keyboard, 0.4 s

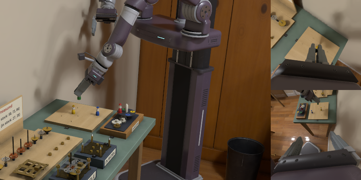R -115 499 2085, -3 73 -68, -99 4 9, 94. L -191 664 1720, -59 81 -6, -9 0 100, 11. Base. Camera 779, 2 35 94, 100 -6 0

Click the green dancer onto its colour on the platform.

L> d88 r4 s2 q4 x5
